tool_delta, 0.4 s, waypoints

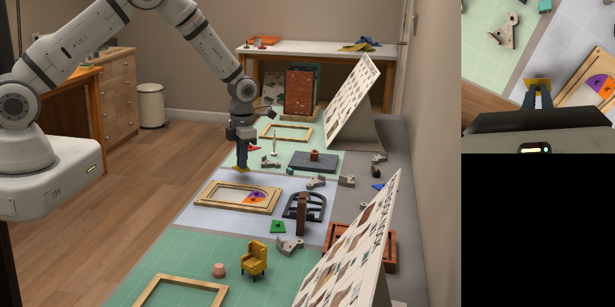R 32 535 1321, 0 100 0, 33 0 -94, 11. Base. Camera 580, 0 36 93, 100 0 0

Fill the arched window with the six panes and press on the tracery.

R473564448500500537490
